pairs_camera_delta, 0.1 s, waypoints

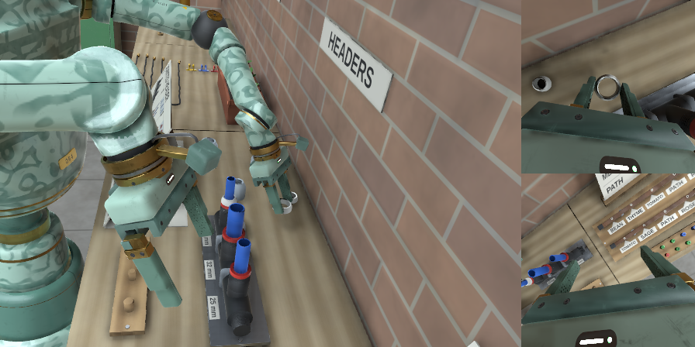R -86 100 507, 30 85 44, -20 50 -84, 110. L 52 68 1002, 30 89 34, -43 44 -79, 45. Base. Camera 672, 12 -83 -54

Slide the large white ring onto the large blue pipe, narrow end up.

R: position x=+0 y=+0 z=+0 rotation rx=+0.1 ry=-0.2 rz=+0.0 | L: position x=-32 y=-33 z=-69 rotation rx=-0.3 ry=+1.5 rz=+1.4 grip=-9 | base forward=+0 left=+0 turn_left=+0.0
